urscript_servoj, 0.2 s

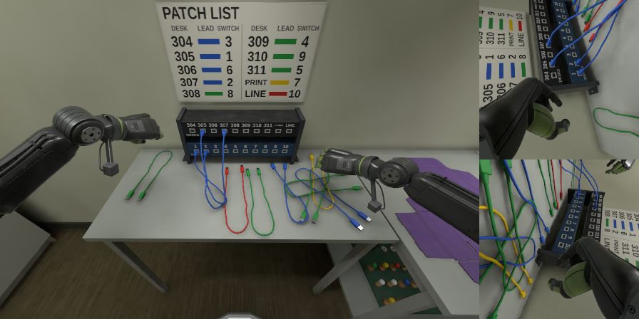R joints 45 68 -51 101 82 -27 -77, 580 -312 909, 80 -15 -57, 18 98 0, 15, tips 15 25 125, 15 67 126, 6 43 74, -10 40 66, -22 39 60. L joints 61 60 -47 104 62 -56 -39, 593 297 1006, 63 32 -71, -46 89 -1, 15, tips 15 -26 124, 15 -68 125, 7 -43 74, -10 -40 66, -22 -39 59. Torso joints 374. Base. Head 0 42. Camera 106 -1 1350, 75 0 -67, 0 -100 0
servoj([0.7777, 1.1835, -0.8861, 1.7687, 1.4329, -0.4694, -1.3362]) # right
rq_move(216) # right
set_thumb([0.015, 0.025, 0.125]) # right
set_index([0.015, 0.067, 0.126]) # right
set_middle([0.006, 0.043, 0.074]) # right
set_ring([-0.010, 0.040, 0.066]) # right
set_little([-0.022, 0.039, 0.060]) # right
servoj([1.0567, 1.0388, -0.8169, 1.8189, 1.0813, -0.9827, -0.6743]) # left
rq_move(214) # left
set_thumb([0.015, -0.026, 0.124]) # left
set_index([0.015, -0.068, 0.125]) # left
set_middle([0.007, -0.043, 0.074]) # left
set_ring([-0.010, -0.040, 0.066]) # left
set_little([-0.022, -0.039, 0.059]) # left
set_torso([0.374])
set_base([0.000, 0.000, 0.0000])
set_head([-0.0003, 0.7263])

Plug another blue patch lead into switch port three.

servoj([0.7826, 1.1796, -0.8877, 1.7773, 1.4045, -0.4762, -1.3090]) # right
rq_move(215) # right
set_thumb([0.015, 0.026, 0.125]) # right
set_index([0.015, 0.068, 0.126]) # right
set_middle([0.006, 0.043, 0.075]) # right
set_ring([-0.010, 0.040, 0.067]) # right
set_little([-0.021, 0.039, 0.060]) # right
servoj([1.0507, 1.0474, -0.8139, 1.8143, 1.0931, -0.9717, -0.6854]) # left
rq_move(215) # left
set_thumb([0.015, -0.025, 0.124]) # left
set_middle([0.007, -0.044, 0.073]) # left
set_little([-0.021, -0.039, 0.058]) # left
set_base([-0.001, 0.017, -0.0002])
